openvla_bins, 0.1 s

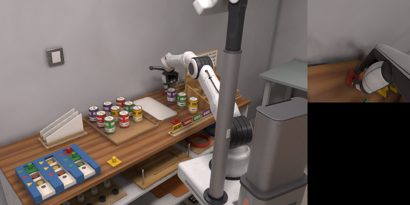R 86 -93 1994, 1 86 50, 9 -50 86, 4, tips 22 47 177, 23 83 178, 9 62 105, -14 57 93, -30 55 84. Base. Camera 820, 0 -90 -44

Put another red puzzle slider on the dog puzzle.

128 127 127 128 128 128 0 128 129 128 128 128 128 128 128 128 128 128 128 128 128 128 128 128 128
